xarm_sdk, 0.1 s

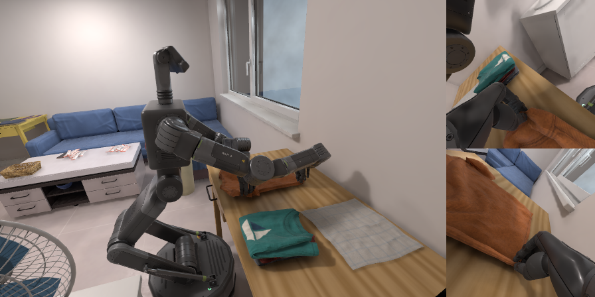R 607 -139 792, 1 3 -100, 10 99 3, 0, tips 13 37 125, 22 48 125, 2 47 125, -12 47 121, -27 49 109. L 295 -168 807, 0 1 -100, 18 98 0, 0, tips 14 -39 125, 21 -51 126, 5 -50 125, -13 -47 121, -27 -49 109. Base. Camera 61 -916 1362, 19 90 -39, 97 -23 -7
right.set_servo_cartesian([606.7, -139.5, 791.5, 178.2, 0.1, 174.0])
right.set_gripper_position(0)
right.move_thumb(13.2, 37.4, 124.7)
right.move_index(22.0, 47.9, 124.9)
right.move_middle(2.3, 47.0, 124.8)
right.move_ring(-12.5, 46.7, 121.4)
right.move_little(-27.2, 49.2, 109.2)
left.set_servo_cartesian([295.2, -168.1, 806.6, 179.7, -0.1, 169.4])
left.set_gripper_position(0)
left.move_thumb(14.4, -38.9, 124.7)
left.move_index(21.4, -51.4, 126.0)
left.move_middle(4.5, -49.7, 125.3)
left.move_ring(-12.7, -46.6, 121.2)
left.move_little(-27.2, -48.7, 109.1)
base.move(0.0, 0.0, 0.0)

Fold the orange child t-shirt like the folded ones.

right.set_servo_cartesian([606.5, -135.4, 795.2, 178.2, 0.1, 174.0])
right.move_thumb(18.5, 70.6, 108.9)
right.move_index(18.8, 30.5, 115.7)
right.move_middle(4.9, 38.9, 120.2)
right.move_ring(-12.4, 46.4, 121.3)
right.move_little(-27.1, 49.5, 109.2)
left.set_servo_cartesian([295.3, -160.4, 817.4, 179.7, -0.2, 170.4])
left.move_thumb(19.0, -71.8, 108.4)
left.move_index(18.8, -30.8, 116.3)
left.move_middle(4.9, -41.1, 120.4)
left.move_ring(-12.7, -47.4, 121.1)
left.move_little(-27.1, -49.4, 109.1)
base.move(0.1, 0.0, 0.0)
